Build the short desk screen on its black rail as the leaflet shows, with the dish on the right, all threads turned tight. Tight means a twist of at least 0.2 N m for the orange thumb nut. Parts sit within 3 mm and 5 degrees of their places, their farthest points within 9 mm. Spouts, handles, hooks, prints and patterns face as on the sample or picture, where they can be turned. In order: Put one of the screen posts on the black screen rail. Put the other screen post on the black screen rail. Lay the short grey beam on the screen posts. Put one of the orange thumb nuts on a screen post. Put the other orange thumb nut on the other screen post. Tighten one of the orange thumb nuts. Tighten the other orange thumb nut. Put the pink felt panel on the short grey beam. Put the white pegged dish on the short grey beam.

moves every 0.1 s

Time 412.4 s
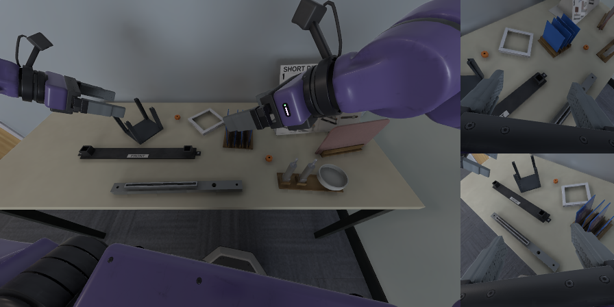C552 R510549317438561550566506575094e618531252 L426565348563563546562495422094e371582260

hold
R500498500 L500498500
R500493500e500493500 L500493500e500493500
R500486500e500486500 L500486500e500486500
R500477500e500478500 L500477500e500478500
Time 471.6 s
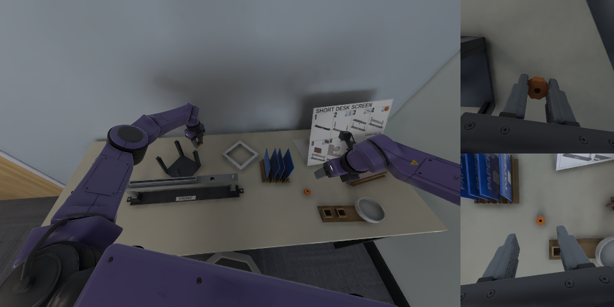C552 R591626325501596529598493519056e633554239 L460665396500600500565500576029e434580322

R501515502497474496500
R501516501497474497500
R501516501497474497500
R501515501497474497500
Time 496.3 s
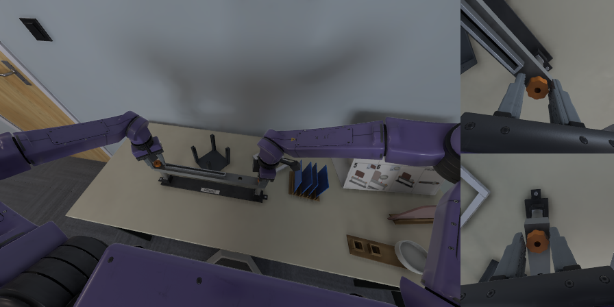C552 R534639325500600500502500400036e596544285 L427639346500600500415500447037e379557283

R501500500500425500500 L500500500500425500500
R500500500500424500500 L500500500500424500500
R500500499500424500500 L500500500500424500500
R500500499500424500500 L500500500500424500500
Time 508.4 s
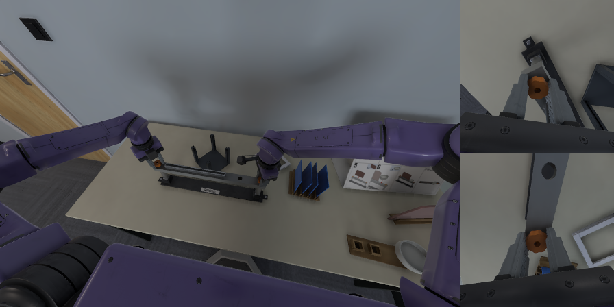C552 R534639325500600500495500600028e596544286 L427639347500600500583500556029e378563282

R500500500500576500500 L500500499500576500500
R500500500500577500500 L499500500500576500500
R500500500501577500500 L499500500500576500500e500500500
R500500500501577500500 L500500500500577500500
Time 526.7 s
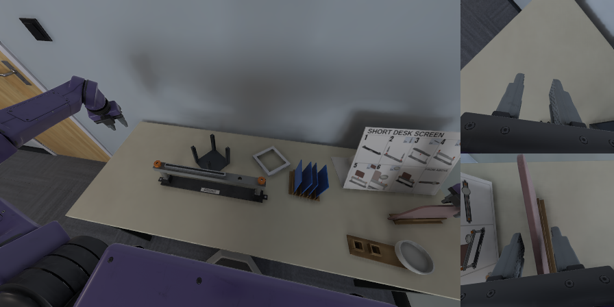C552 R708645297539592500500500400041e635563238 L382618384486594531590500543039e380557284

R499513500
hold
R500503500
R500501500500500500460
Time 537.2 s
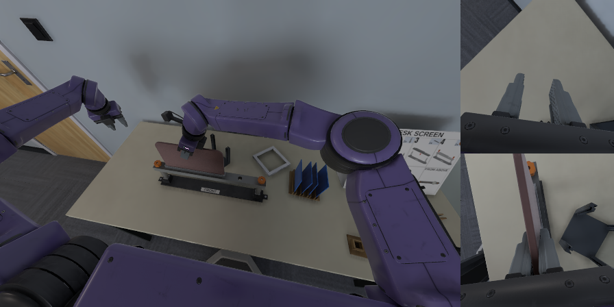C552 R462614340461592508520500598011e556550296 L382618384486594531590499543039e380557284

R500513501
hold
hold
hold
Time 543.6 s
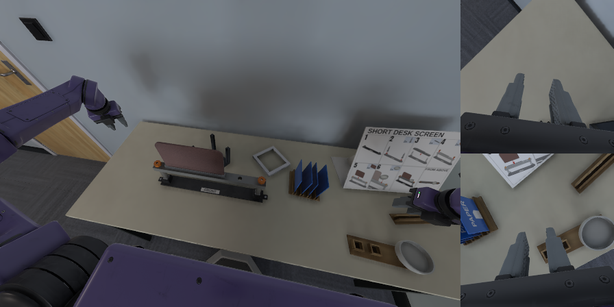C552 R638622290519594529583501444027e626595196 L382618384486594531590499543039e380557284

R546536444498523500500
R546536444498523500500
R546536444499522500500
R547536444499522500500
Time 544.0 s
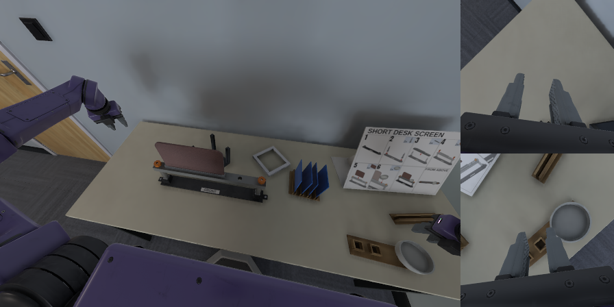C552 R652633273524594523567501426027e615602185 L382618384486594531590499543039e380557284

R546536444499522500500
R545537445498522500500e475508481
R539539452498519500500e482500483
R532541461499516499500e488493485
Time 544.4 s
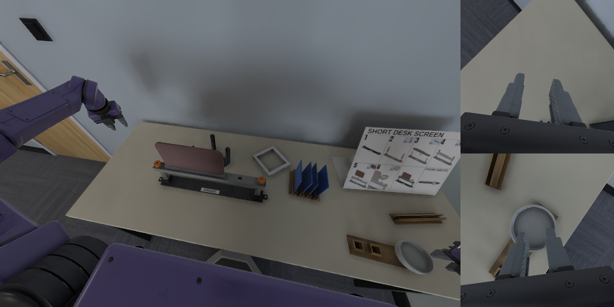C552 R665644257528595516549500413027e607606179 L382618384486594531590499543039e380557284

R521538473499511499500e494490488
R511532485e498489491
R505521493e500492495
hold
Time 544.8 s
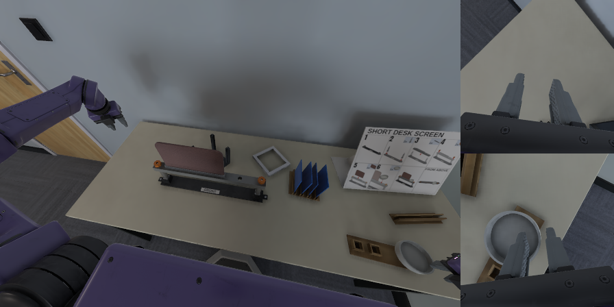C552 R669654252530594513542499409027e605603176 L382618384486594531590499543039e380557284

hold
hold
hold
hold
R499510500e501497499
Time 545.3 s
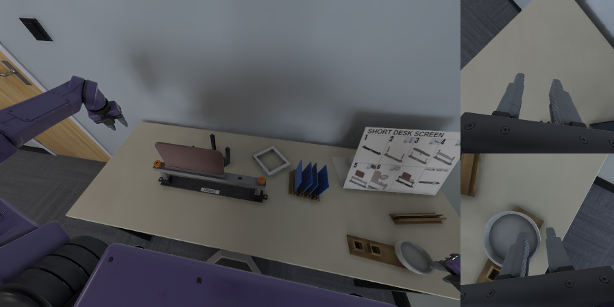C552 R669655252530594513542499409027e605602175 L382618384486594531590500543039e380557284

R499519500501500501500e503494499
R499524500e505491499
R499523500e506490500
R500516500500501500500e505492500
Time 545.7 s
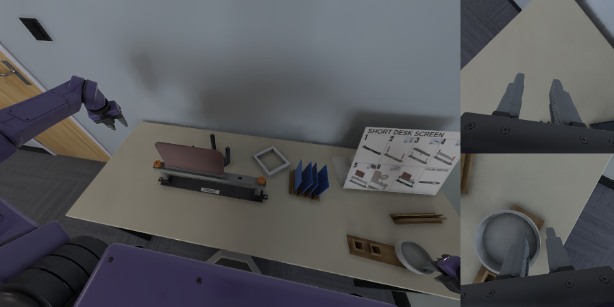C552 R669661252529595514542500409027e607600175 L382618384486594531590499543039e380557284

hold
hold
R500501500500500500473
R500500500
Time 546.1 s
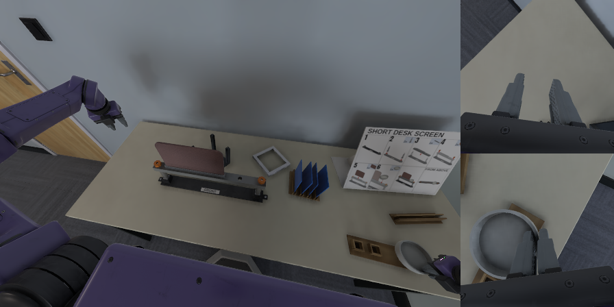C552 R669663252530595513541500409005e607599175 L382618384486594531590499543039e380557284

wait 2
R500499500
R500493500
R500485500
R500476500
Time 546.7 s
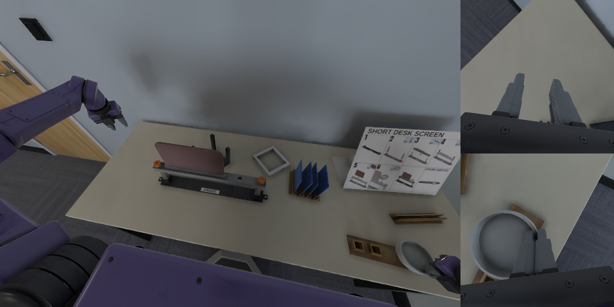C552 R669661252530595513542500409005e607598175 L382618384486594531590500543039e380557284

R499471500
R499473500
R499478500
R500486500
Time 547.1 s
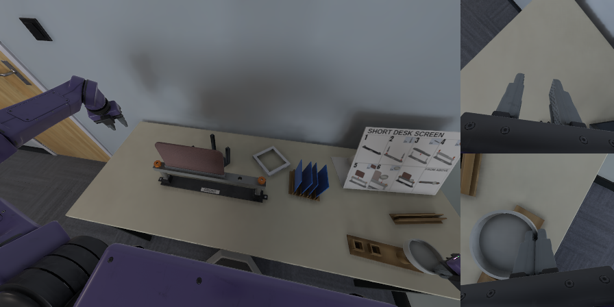C552 R669653252530595514542500409005e608596174 L382618384486594531590500543039e380557284

hold
hold
hold
hold
R492495507501498500500
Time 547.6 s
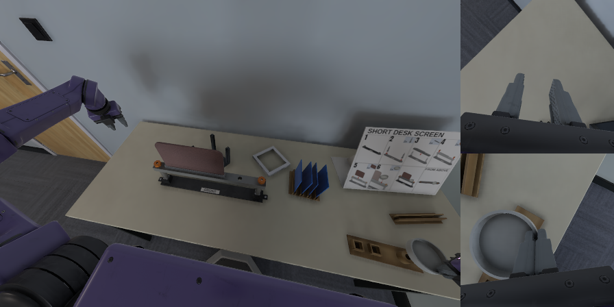C552 R669651252529595513542500409005e608595174 L382618384486594531590500543039e380557284

R482490516501496500500
R469483527500493500500
R459478536500490500500
R452475542500489500500
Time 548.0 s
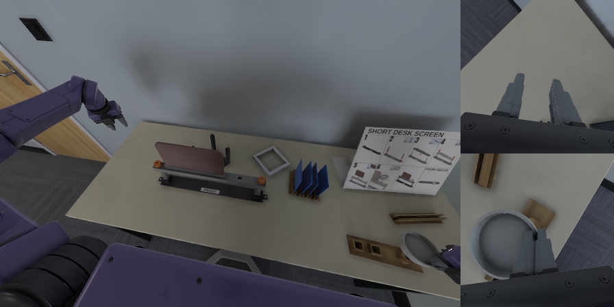C552 R662647259529594515547500412005e609594175 L382618384486594531590500543039e380557284

R448474545500488500500
R446473546500487500500
R446473547500487501500
R446472547500487501500
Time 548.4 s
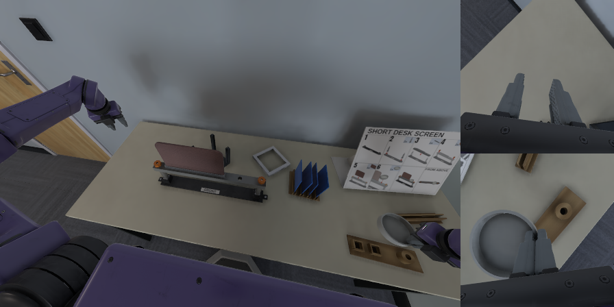C552 R646639273527594519558500419005e616590180 L382618384486594531590500543039e380557284

R446472547500487501500
R446472547501487500500
R445472546501487500500
R445472546501487500500
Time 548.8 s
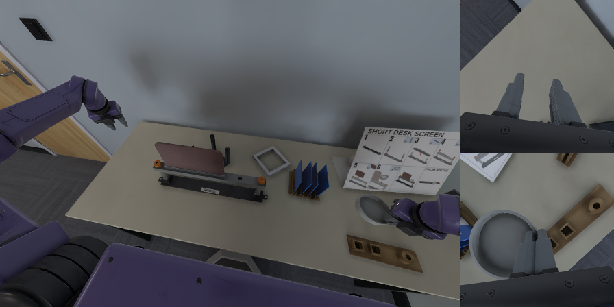C552 R630631288524594522569500427005e626586192 L382618384486594531590500543039e380557284

R444473545500487501500
R443475544500486501500
R441477542500484501500
R439479540500482500500
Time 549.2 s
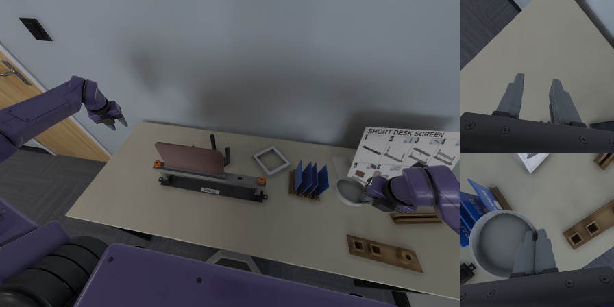C552 R612623302520595526579500438005e634578211 L382618384486594531590500543039e380557284

R437481538500481500500
R434483536501479500500
R432485534501478501500
R430488532501477501500
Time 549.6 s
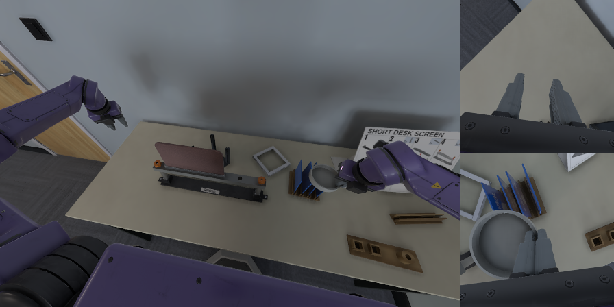C552 R593617314515594529590499456005e636565231 L382618384486594531590500543039e380557284

R429492529500477501500
R428495527500476501500e480476561
R427499525500476501500e476482560
R426502522501475502500
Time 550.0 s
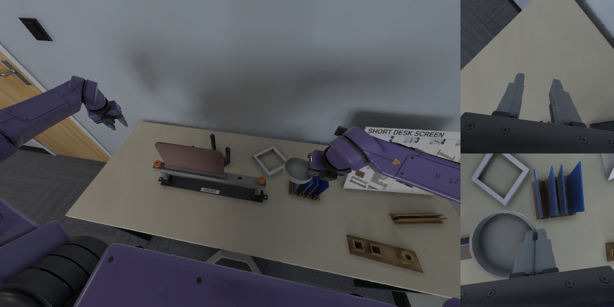C552 R571615322508595531598499479005e631556251 L382618384486594531590500543039e380557284

R425505520501475502500
R424507518501475502500
R424509516500475501500
R424511515500475501500
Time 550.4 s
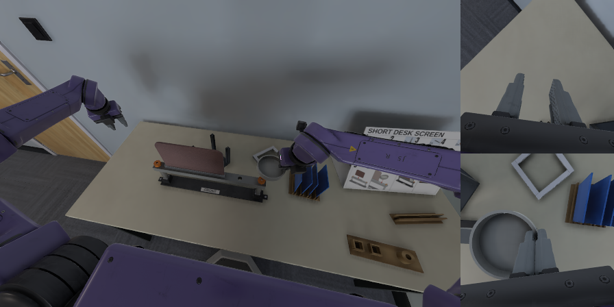C552 R548617329499595532600499505005e620553268 L382618384486594531590500543039e380557284

R427512514500476501500
R439514512501480501500
R454517509501484501500
R472520506
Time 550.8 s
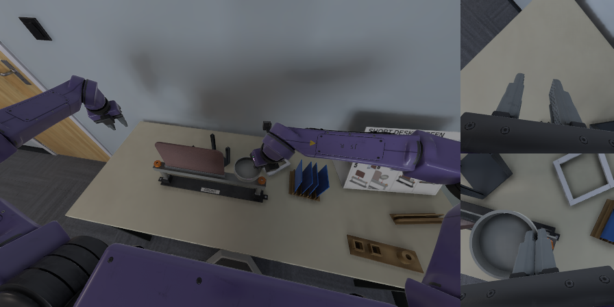C552 R529622332492595531596499528005e608554281 L382618384486594531590500543039e380557284

R485520504501494501500
R494515502
R498509501500499501500
hold
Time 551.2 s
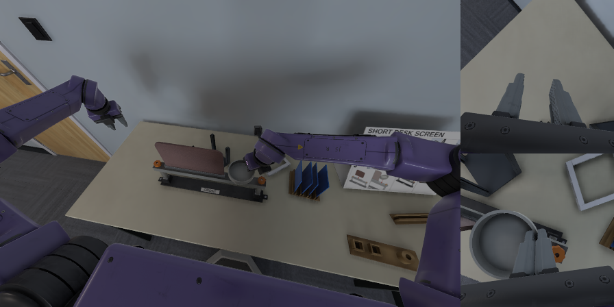C552 R525627333490594531595500533005e606556284 L382618384486594531590500543039e380557284

hold
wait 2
R500501500
R499503500
R499505500
